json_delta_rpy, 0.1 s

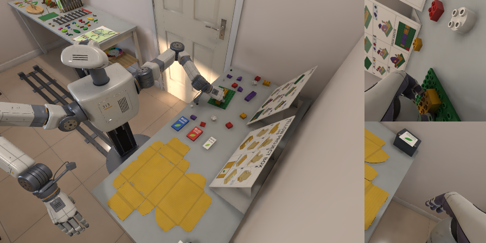R 462 -378 130, 0 0 -100, 100 0 0, 96, tips 15 -12 123, 21 106 124, 4 106 125, -13 107 122, -28 104 102. L 342 584 22, -17 53 -83, -95 -31 0, 13, tips 13 -29 123, 14 -70 125, 6 -45 63, -10 -43 56, -22 -42 51. Base. Camera 882 -186 930, -48 40 -78, 66 75 -2

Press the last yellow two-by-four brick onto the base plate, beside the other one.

{"left": {"position": {"x": 0.7, "y": 0.6, "z": 1.8}, "grip": 0.16, "thumb": {"thumb_x": 0.3, "thumb_y": 1.9, "thumb_z": 0.1}, "index": {"index_x": 0.0, "index_y": -2.9, "index_z": 0.1}}}
